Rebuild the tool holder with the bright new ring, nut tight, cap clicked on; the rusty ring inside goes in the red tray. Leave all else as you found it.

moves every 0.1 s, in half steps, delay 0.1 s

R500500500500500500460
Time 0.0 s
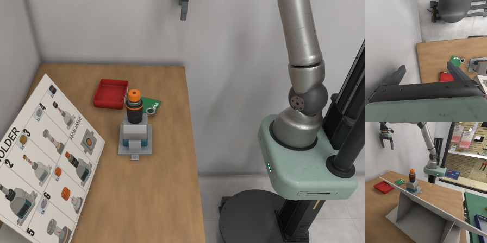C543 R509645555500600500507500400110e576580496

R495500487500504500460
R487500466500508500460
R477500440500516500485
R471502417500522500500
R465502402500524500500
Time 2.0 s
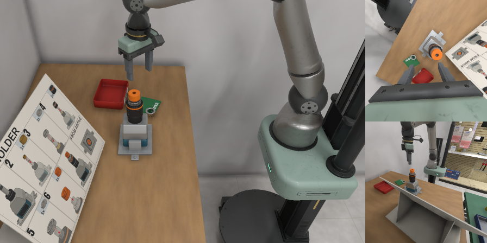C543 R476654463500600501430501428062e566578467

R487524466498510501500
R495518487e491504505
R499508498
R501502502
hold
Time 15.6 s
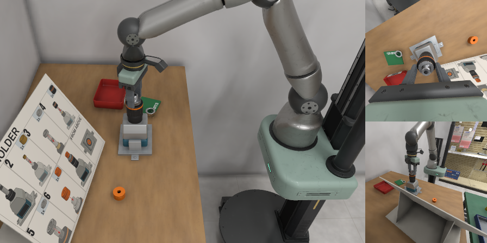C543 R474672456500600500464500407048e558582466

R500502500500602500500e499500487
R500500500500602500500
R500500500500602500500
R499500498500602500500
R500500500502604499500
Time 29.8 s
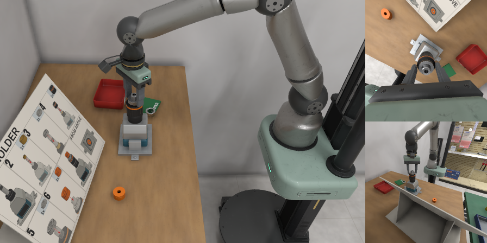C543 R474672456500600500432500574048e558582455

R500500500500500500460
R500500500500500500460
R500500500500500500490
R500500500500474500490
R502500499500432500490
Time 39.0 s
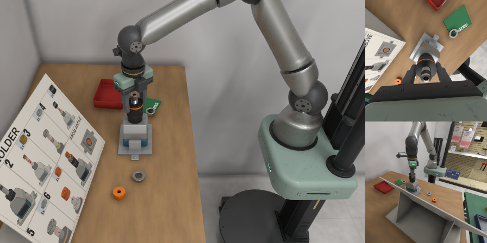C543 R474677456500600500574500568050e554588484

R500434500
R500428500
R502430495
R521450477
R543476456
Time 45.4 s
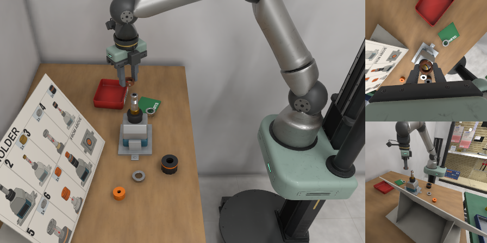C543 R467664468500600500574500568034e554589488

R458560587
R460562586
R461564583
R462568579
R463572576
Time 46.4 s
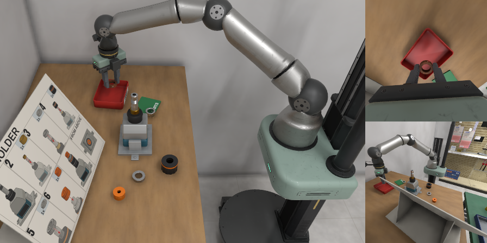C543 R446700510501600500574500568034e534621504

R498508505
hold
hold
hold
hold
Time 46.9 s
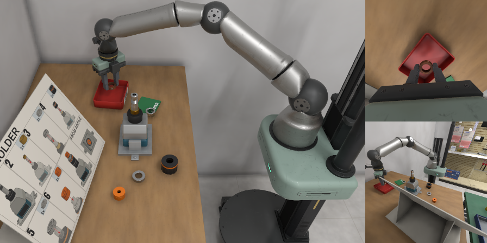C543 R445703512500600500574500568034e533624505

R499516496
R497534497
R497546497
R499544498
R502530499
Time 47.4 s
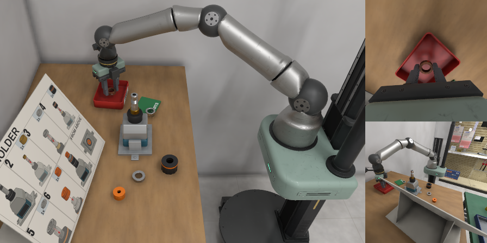C543 R445711511500600500574500568034e532627506

R500518500
R500508500
R500502500500500500511
hold
R500500500
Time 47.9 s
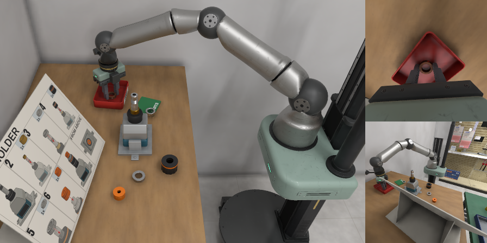C543 R445714511500600500574500568045e531629506

hold
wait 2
R500462500
R504426499500502500514
R521424488500510500500
R540444476500520500500
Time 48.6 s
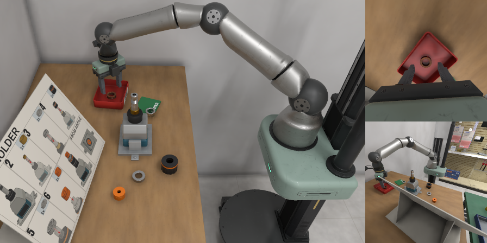C543 R446704511500600500575500566059e533625505

R557464465500530500500
R568480459500536500500
R572494458499538498500
R572500460499540498500
R572508458499540498500
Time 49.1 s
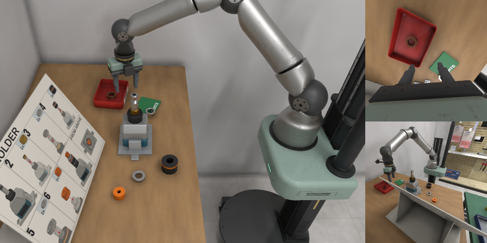C543 R463697501500600500592500540059e545605503

R571514456500538500500
R568522459500538500500
R563528463499536498500
R543534473499532498500
R524536484500526500500
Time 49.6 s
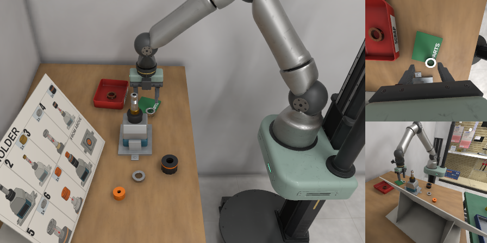C543 R481703491500600500600500505059e555592496

R511530494500514500500
R504520499
R500510500
hold
R500500500
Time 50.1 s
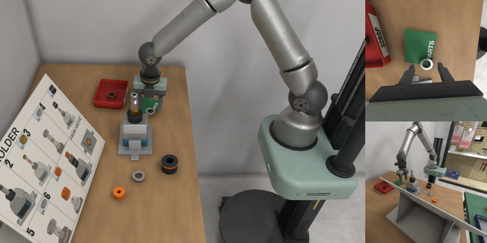C543 R483709489500600500600500496059e553593495

hold
R500504500
R501518502
R503530503
R503528501
R500520500
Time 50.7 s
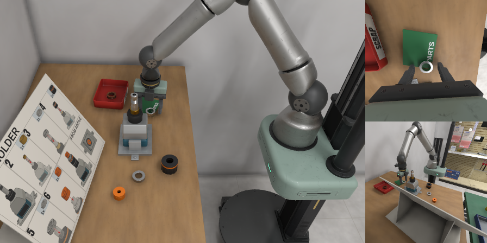C543 R484713490500600500600500496059e552594495

R500510500
hold
R500506500499500498460
R500506500499500498460
R500508500499500498460
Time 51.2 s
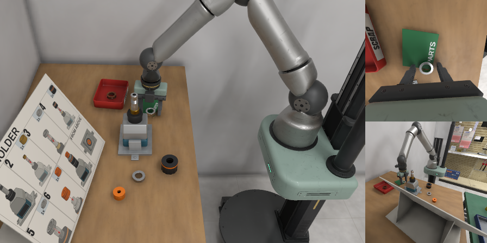C543 R484714490499600500600501496040e551595495

R500508500499500498490
R500508500499500498490
R500508500500500500490
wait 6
R500488500
R499464498e519486504
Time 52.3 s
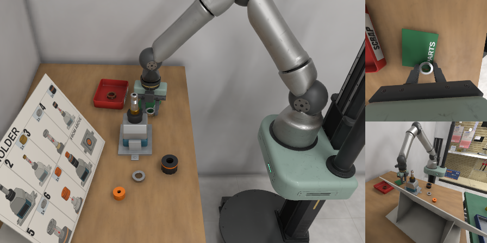C543 R484714490500600500600500496034e551595495

R499428492e533472496
R496404484e538462481
R491396471e536464471
R487398460e528470468
R483402451e521474466
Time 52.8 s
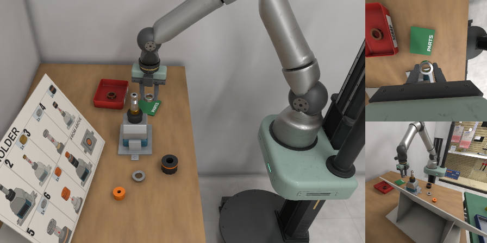C543 R482692485499600501600501496034e559588492

R481406443
R478414436
R478418431
R476426426
R475440422
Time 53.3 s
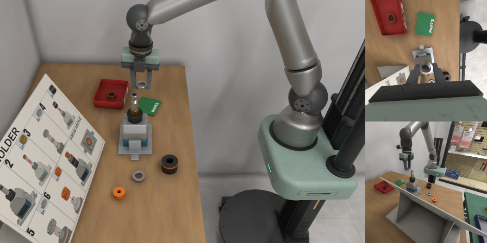C543 R477667468499600501600501496034e563582483

R481472439
R488502462
R493510481
R498504494498500501500
hold
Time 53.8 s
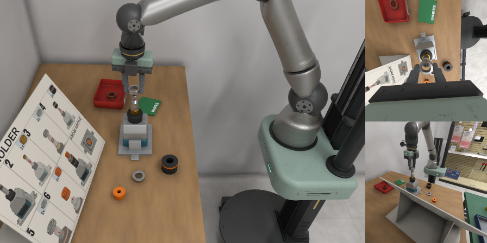C543 R473663455500600500600500496034e559583478

hold
R499504498
R499506496
R499512498
R500520500
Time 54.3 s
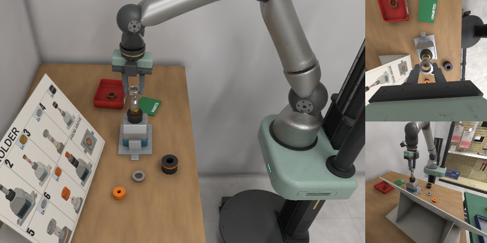C543 R473664455499600500600501496034e559583478

R500534500
R500544500
R499548498
R499544498
R499532498
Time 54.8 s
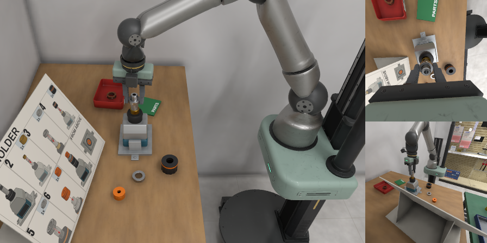C543 R473674455500600500600500496034e556585479

R499518498500500500500
hold
hold
hold
R499500498500500500515
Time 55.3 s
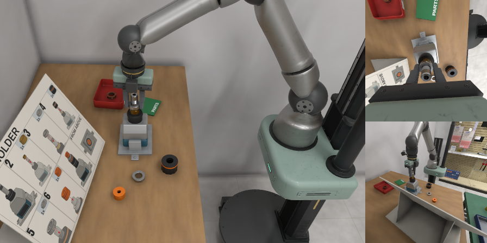C543 R473678455500600500600500496034e555586479

hold
hold
hold
R501490502500496500500
R500472500500490500500
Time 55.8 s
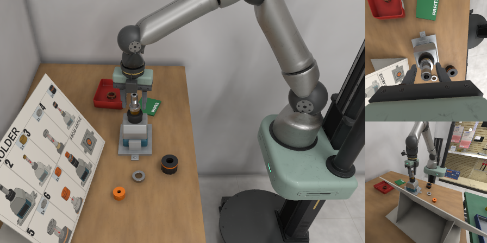C543 R473677455500600500600500497049e554586479

R500450500500484500500
R500430500500478500500
R514434486500472500526
R539460462500470500500
R557496442500470500500
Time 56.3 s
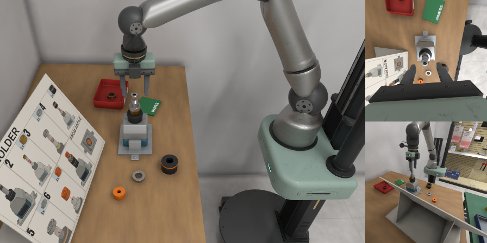C543 R476663453499600500599501517070e559583478

R564526437500472500500
R562548438499472498500e520488490
R559560441499470498500e509494495
R554568445500470500500e500500494
R549574449500472500500e489504493
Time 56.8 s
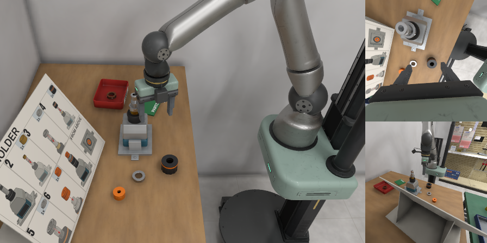C543 R493674437500600500590500543075e566578474

R543582456500472500500
R535588463500470500500
R527584475497474499500
R516572485497482499500
R506552493500488500500
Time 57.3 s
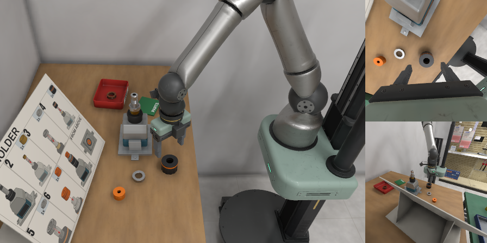C543 R503696427500600499576500565075e559582473

R501532497
R500518500
hold
hold
hold
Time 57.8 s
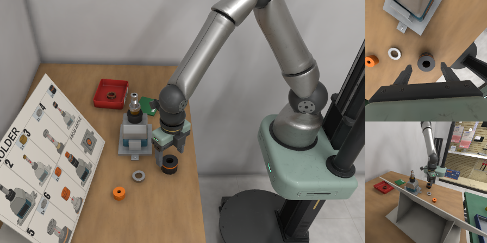C543 R503703426500600500573500568075e554585473

R501512502
R499526503
R498532501
R500530500
R502524499
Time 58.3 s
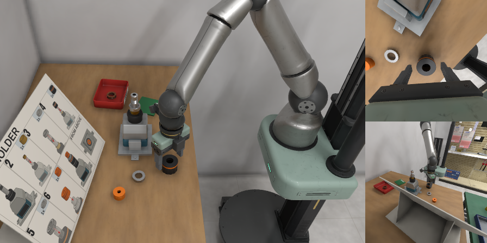C543 R503708427500600500573500568075e551587472

R500518500
hold
R500502500
R500500500500500500460
R500500500500500500460
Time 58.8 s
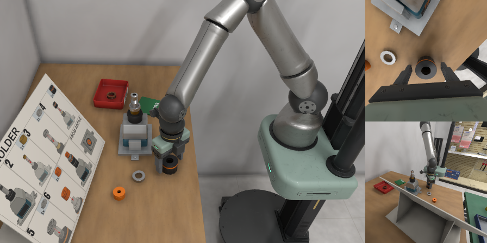C543 R503711427500600500573500568073e549589472

R500500500500500500460
R500500500500500500490
R500500500500500500490
R500500500500500500490
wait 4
R500480500
R498458501
R495430504
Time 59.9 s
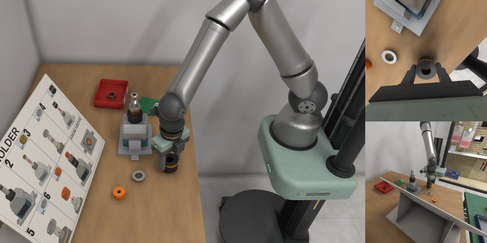C543 R503708427500600500573500568050e550588472

R490412508
R485404516
R475406524
R468410534
R464414539
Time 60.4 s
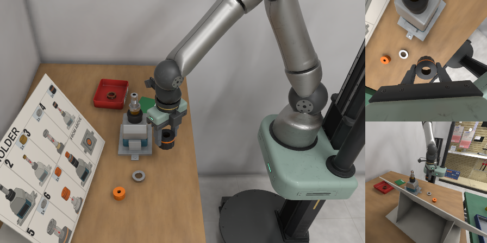C543 R498684431500600500574500568050e562581474

R459418543
R452424548500500500500
R447430552
R443438558
R440452561
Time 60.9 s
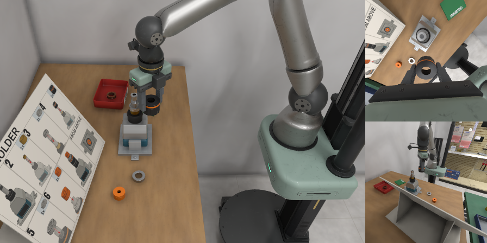C543 R485663444500600500573500568050e566579478

R442466561
R457492544
R474512527
R489514511
hold
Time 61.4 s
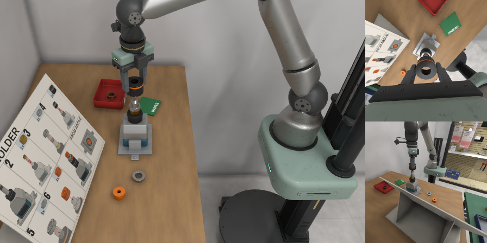C543 R474659456500600500573500568050e559585483

hold
R500500500
hold
R498508501
R498516501e495506508
R500520500e495506510
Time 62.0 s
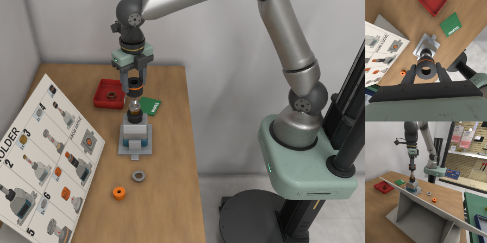C543 R474659456500600500573500568050e558585483

R500522500
R500530500
R500538500
R500542500
R500546500
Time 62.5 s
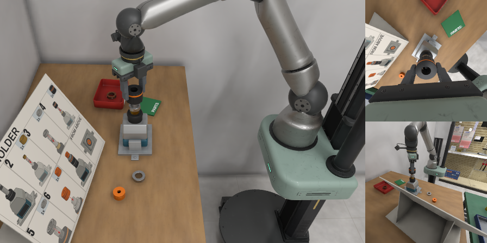C543 R473667456500600500573500568050e556587485

R500544500
R500536500
R500524500
R500516500
R500508500
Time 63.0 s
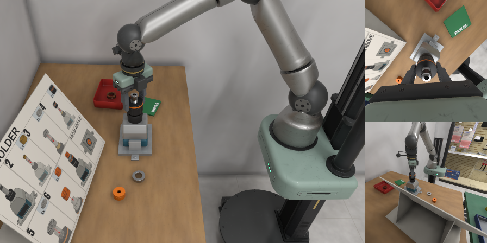C543 R473678456500600500573500568050e553589486

hold
hold
R500502500500500500515
hold
hold
